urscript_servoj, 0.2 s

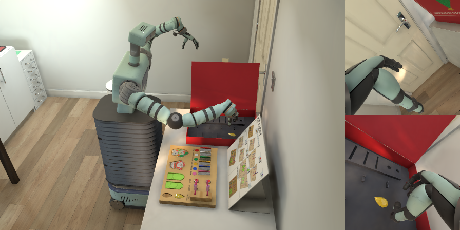R joints 73 40 -37 59 106 -83 -11, 667 -170 97, -1 0 -100, 54 84 0, 21, tips 14 16 91, 14 63 91, 5 36 62. L joints -29 87 72 122 126 -101 57, 361 433 297, 0 0 -100, -100 0 0, 81, tips 13 11 103, 18 -89 104, 4 -89 105. Torso joints 197. Base. Camera 566 -1686 1266, -13 80 -59, 99 14 -4
servoj([1.2658, 0.6965, -0.6482, 1.0282, 1.8481, -1.4472, -0.1969]) # right
rq_move(190) # right
set_thumb([0.014, 0.016, 0.091]) # right
set_index([0.014, 0.063, 0.091]) # right
set_middle([0.005, 0.036, 0.062]) # right
servoj([-0.5086, 1.5222, 1.2585, 2.1366, 2.1951, -1.7713, 0.9876]) # left
rq_move(0) # left
set_thumb([0.013, 0.011, 0.103]) # left
set_index([0.018, -0.089, 0.104]) # left
set_middle([0.004, -0.089, 0.105]) # left
set_torso([0.197])
set_base([0.000, 0.000, 0.0000])

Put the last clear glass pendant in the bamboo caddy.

servoj([1.2730, 0.6466, -0.6461, 0.9525, 1.8483, -1.4428, -0.2871]) # right
set_index([0.014, 0.062, 0.092]) # right
servoj([-0.5088, 1.5215, 1.2599, 2.1374, 2.1965, -1.7723, 0.9884]) # left
set_index([0.017, -0.090, 0.104]) # left
set_base([0.000, 0.000, 0.0002])
